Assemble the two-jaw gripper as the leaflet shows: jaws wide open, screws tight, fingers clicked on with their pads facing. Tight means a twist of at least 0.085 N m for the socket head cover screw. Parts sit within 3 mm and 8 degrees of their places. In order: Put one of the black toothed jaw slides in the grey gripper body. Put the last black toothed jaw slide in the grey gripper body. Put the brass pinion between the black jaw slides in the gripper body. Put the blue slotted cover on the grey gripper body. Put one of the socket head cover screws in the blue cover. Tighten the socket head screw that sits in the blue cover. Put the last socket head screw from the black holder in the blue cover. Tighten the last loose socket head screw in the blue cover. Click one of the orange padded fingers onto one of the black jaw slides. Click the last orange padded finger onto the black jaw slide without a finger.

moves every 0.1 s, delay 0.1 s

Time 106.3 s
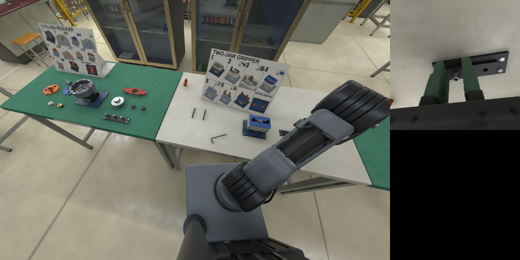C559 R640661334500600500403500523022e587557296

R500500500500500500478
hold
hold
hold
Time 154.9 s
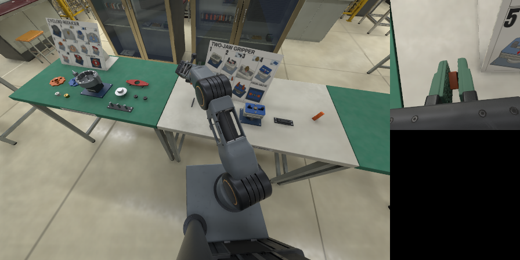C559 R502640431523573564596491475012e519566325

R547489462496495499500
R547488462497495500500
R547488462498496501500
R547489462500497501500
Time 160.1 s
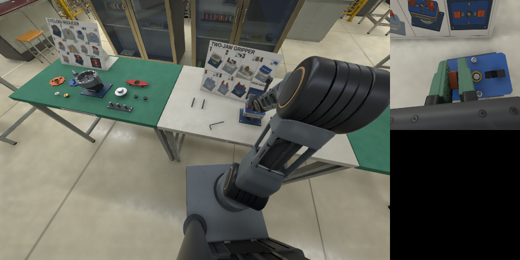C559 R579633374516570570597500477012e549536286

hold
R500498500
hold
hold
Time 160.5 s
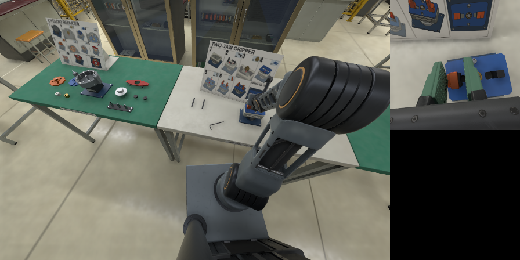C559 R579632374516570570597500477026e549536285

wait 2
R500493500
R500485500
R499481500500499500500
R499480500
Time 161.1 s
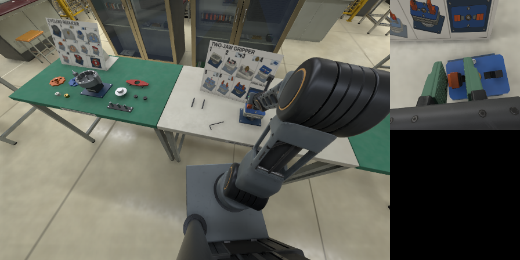C559 R579628374516570570597500477026e547535282

R500480500
R512479499501504500500
R528480498502509499524
R545488496502514498500
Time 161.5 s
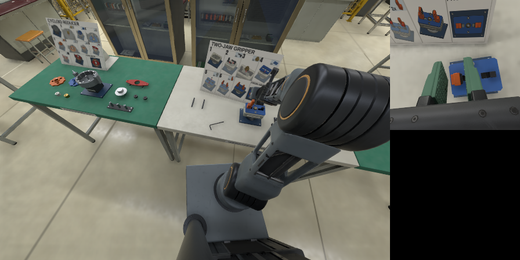C559 R583619374519569570596500474026e546534277

R558497496501517497500
R565505495500519497500
R567509494499519498500
R566511493498519498500
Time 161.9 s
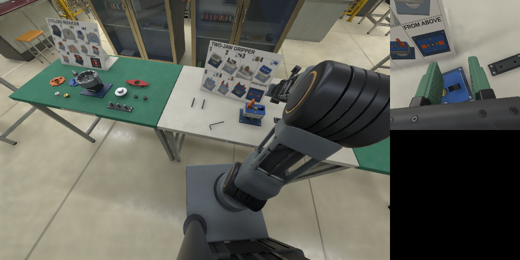C559 R607619372538567563587497451048e553536283

R565512493497518499500
R565512494497517500500
R565512494497516501500
R564514494498515502500
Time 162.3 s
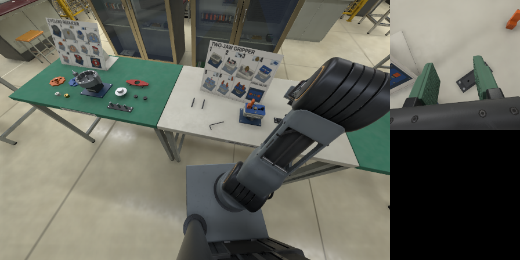C559 R636624369554568549571494430050e566543293

R563515493498514503500
R563515493499513503500
R563516494500512502500
R559518495501511502500
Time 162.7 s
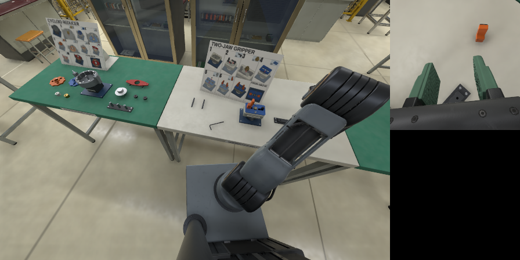C559 R663631366559572536556496417050e581554299

R553518495502509503500
R539516496502506502500
R524513498502504501500
R512508500
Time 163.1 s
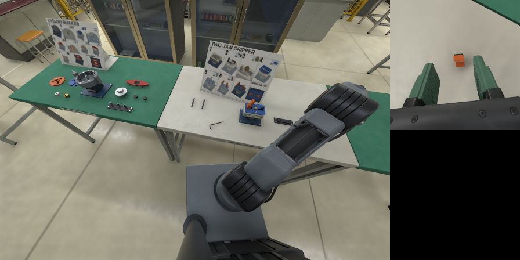C559 R682638364561573531546499411050e592566302

hold
hold
hold
R503504503500501500483
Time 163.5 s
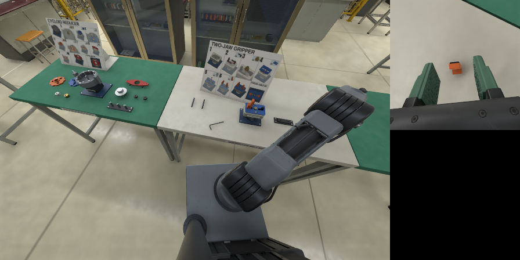C559 R684639364561573531545500411050e593567303

R507509506
R510517509500502500500
R511522509500503500500
R507524506
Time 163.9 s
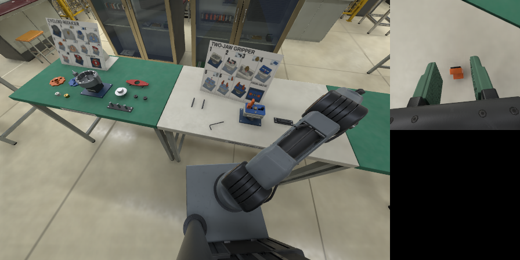C559 R688644367562573529543500410034e596575306

R502522502
R500518500
R499515500
R500508500
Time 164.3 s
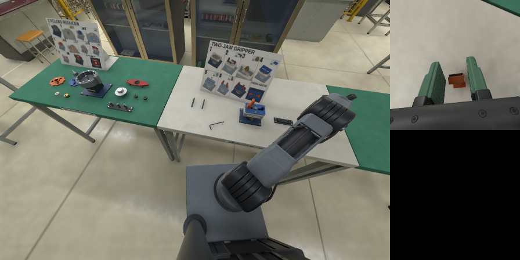C559 R689653368562573528542500409033e598580307

hold
hold
R500500499500500500467
hold
R500500500
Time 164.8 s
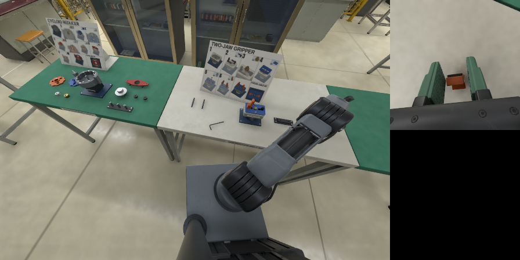C559 R689655368562573528542500409033e598581307

hold
hold
hold
hold
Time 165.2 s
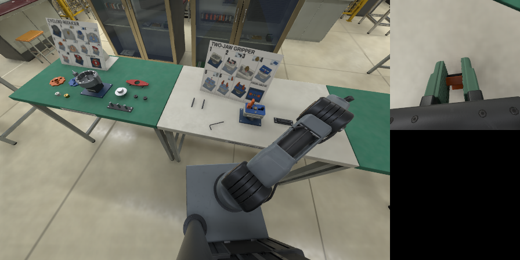C559 R689655368562573528542500409020e598581307

hold
R500492500
R499484500500499500500
R492474500499495497500
R485468501498490493500
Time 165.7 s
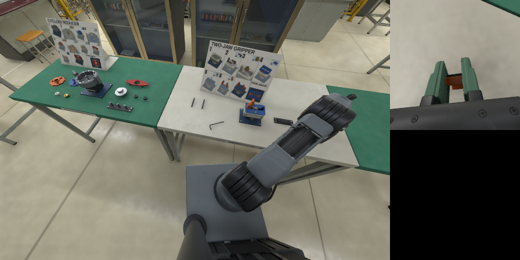C559 R687649368562572530544499410020e596576306

R474468502498483489500
R465473503497477487500
R457478503498472488500
R452481504499468489500
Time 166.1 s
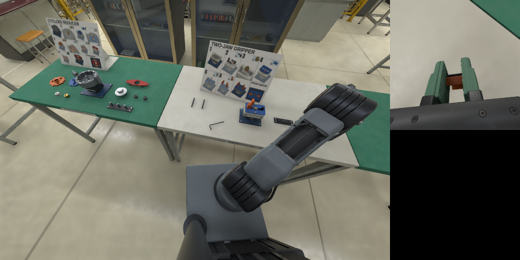C559 R674636369562562548569486429020e587560300

R450484504500466491500
R449487503501465493500
R450489503501465495500
R451490502501464497500
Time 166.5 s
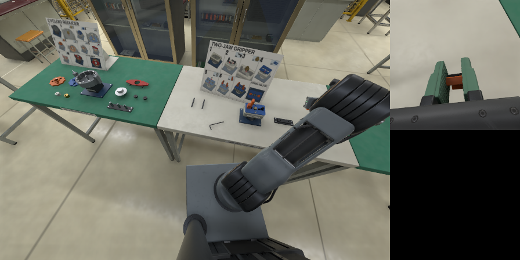C559 R652629371537555574593476471020e580550293

R451491502500464498500
R452492500500464499500
R453493500498464500500
R455494499496464501500
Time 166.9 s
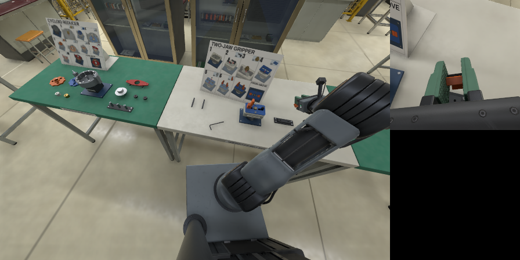C559 R631625371496555583594474522020e578547290

R456495498494464501500
R458497497493465501500
R460498496491466501500
R462498496490466500500
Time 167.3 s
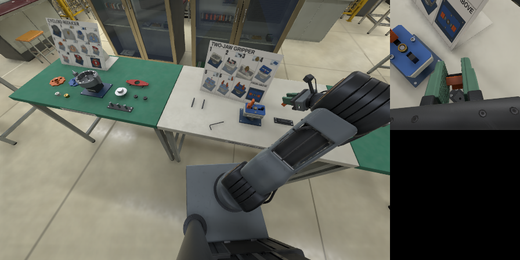C559 R613624369456563564570480568020e578549293

R465499496489468500500
R469500496488471500500
R476501497489476500500
R482502498491481499500
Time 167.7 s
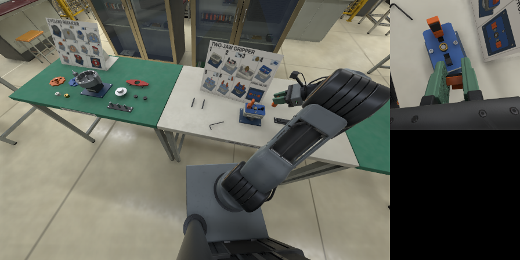C559 R599623367436571529535493593020e577552300

R488504498493488500500
R493504499496493500500
R497502500498497500500
R499500500
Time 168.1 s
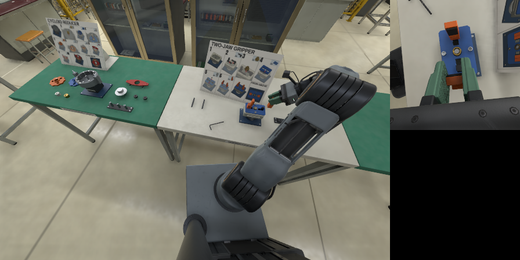C559 R596625367433573515523500597020e577553303

hold
R500500500
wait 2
R497501501
R494501502500499500500
R491502503
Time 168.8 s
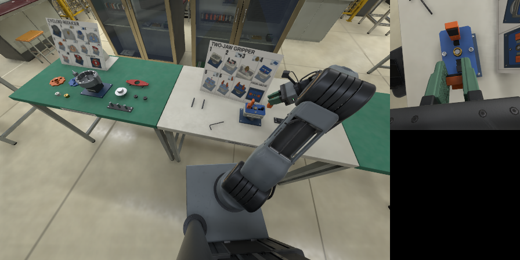C559 R595625367433573515523500597020e576553303

R489503503
R490504503
R493504503
R497504501
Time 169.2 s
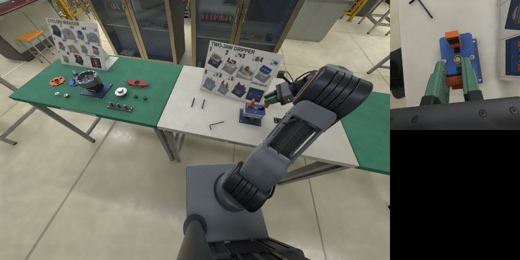C559 R591626368433573515522500598020e575553304

R499505500
R500505500
R500504500
R500504500
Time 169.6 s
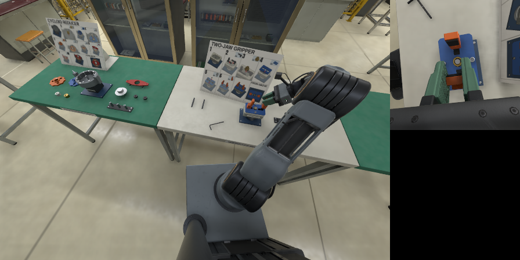C559 R590629369433573515522500598020e575553304

R500504500
hold
hold
hold
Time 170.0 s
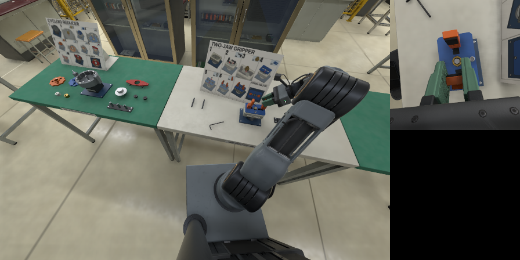C559 R590630369433573515522500598020e575554304

R500503500
R500506500
R501508500
R502508500
R502507500
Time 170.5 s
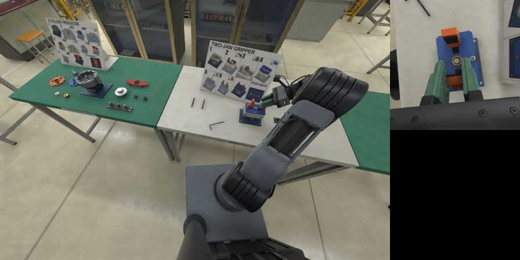C559 R590632369433573515522500598020e576555305

R501505500
R501505500
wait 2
R501502500
R501499500
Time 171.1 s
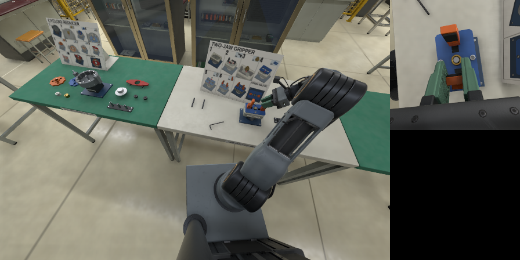C559 R591633369433572515522500598020e577555306

R501498500
hold
hold
R501499500500500500515
R501499500500500500514
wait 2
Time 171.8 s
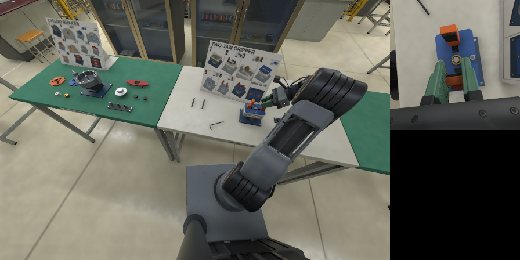C559 R591633368433572515522501598020e576555305

hold
hold
hold
hold
R500493500
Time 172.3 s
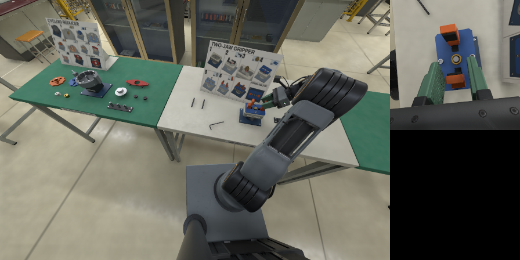C559 R591632368433573515522501598034e576555305

R500485500
R500477500
R500471500501500499516
R504466499503501497500
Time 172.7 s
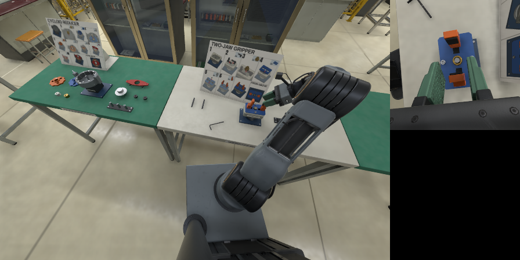C559 R591625369433573515522500598034e574552303

R509465499506502495500
R516468498509503492500
R520472498510504491500
R517481498508503492500
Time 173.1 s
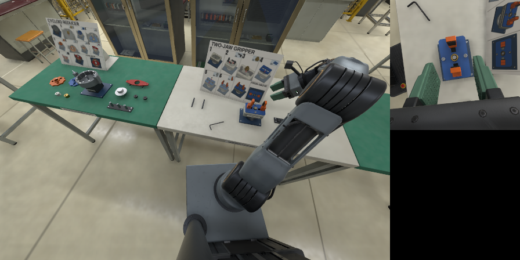C559 R596611368441577525525488596050e570546296

R511490499505502495500
R505496500503501498500
R502499500
hold
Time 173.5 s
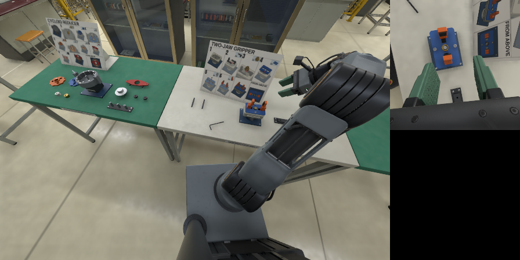C559 R600606368446578532526479594050e570545294

hold
hold
hold
hold
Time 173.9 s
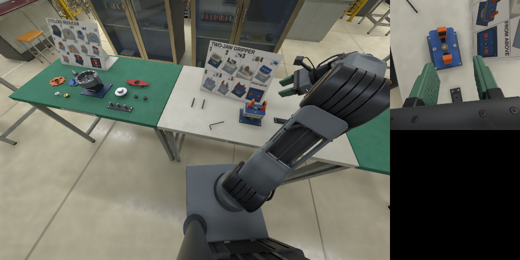C559 R600607368446578532526480594050e570545294

hold
hold
hold
hold
